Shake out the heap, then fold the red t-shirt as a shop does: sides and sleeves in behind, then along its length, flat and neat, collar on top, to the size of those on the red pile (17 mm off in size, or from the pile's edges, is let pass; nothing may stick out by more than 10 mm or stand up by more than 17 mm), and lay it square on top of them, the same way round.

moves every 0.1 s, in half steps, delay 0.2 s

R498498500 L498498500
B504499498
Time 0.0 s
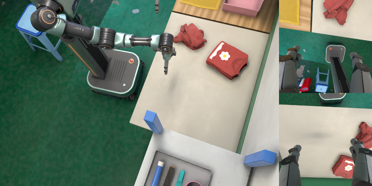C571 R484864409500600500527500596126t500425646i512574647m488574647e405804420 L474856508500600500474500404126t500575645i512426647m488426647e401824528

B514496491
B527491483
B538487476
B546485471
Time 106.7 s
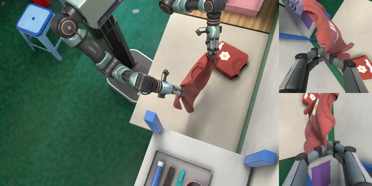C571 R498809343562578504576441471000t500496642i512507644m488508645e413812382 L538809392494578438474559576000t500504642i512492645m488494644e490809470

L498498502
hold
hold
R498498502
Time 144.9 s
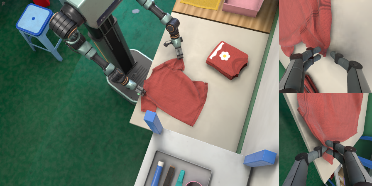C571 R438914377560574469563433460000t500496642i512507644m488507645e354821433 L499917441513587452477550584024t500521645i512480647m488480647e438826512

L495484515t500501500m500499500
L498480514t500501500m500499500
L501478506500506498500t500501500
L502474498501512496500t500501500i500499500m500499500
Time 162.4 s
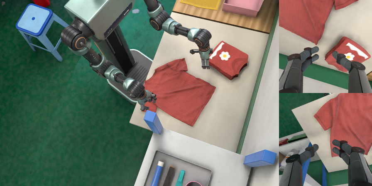C571 R453880348518598490558497582036t500473646i512526647m488526647e388855402 L540877407516597481519516597035t500527645i512475647m488475647e473846468

B517506437
B519507431
B520507428
B519507430
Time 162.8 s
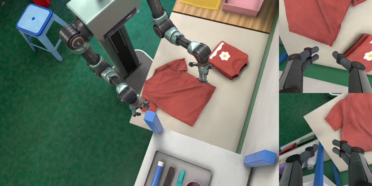C571 R440880338516598487570497571036t500473646i512526647m488526647e385855402 L535877382512597479534516593035t500527645i512475647m488475647e478846455

B517506437
B514505446
B511504460
B506502476
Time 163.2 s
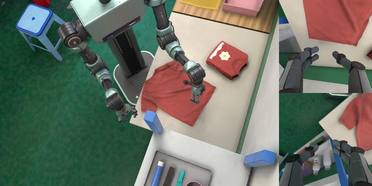C571 R421880329514598484583497556036t500473646i512526647m488526647e380855403 L523877353508597477552516584035t500527645i512475647m488475647e482846435

hold
hold
hold
hold
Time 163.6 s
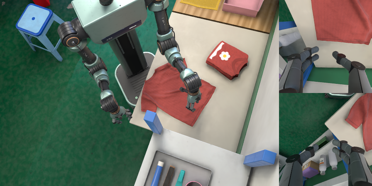C571 R415880327513598484586497551036t500473646i512526647m488526647e378855403 L518877345507597476557516581035t500527645i512475647m488475647e482846427

hold
hold
R500504502e500506498 L500504502e500506498
R497518504e500520498 L497518504e500520498
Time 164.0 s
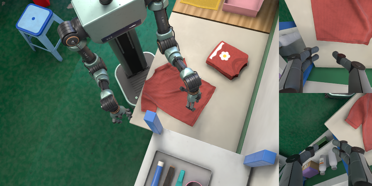C571 R415880327513598484586497551036t500473646i512526647m488526647e378855403 L518877345506597476557516581035t500527645i512475647m488475647e482846428

R497534504e500536498 L497534504e500534498
R500548502e500542500 L500546502e502542500
R500552500e500544502 L500552500e502544500
R500548502e500542500 L500548502e500542500
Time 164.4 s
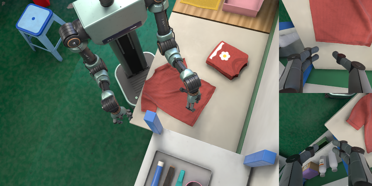C571 R415885328513598483586497551036t500473646i512526647m488526647e378859403 L518883345507597476557516581035t500527645i512475647m488475647e482850428

R500540502e500540498 L500540502e500540500
R499536504e501540496 L499536504e500540498
R500526502e503540492 L500528502e503540494
R500512502e503526492 Le503524494
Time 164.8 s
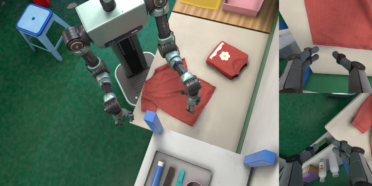C571 R415896327513598484586497551036t500473646i512526647m488526647e377869404 L518893345507597476557516581035t500527645i512475647m488475647e482859428

hold
L498496502
hold
hold
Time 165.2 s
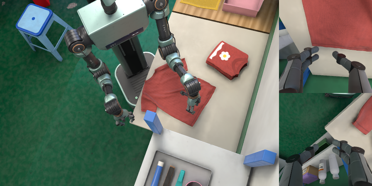C571 R415898327513598483586497551036t500473646i512526647m488526647e378874403 L518896345507597476557516581035t500527645i512475647m488475647e483865427

R503500505500496498500 L498500498
R509500510503492496500t500502500i500499500m500499500 L497502493502500498500t500499500
R519500517505484495500t500501500 L492504485504498499500
R529500523507476493500 L489506478507498497500i500501500m500501500
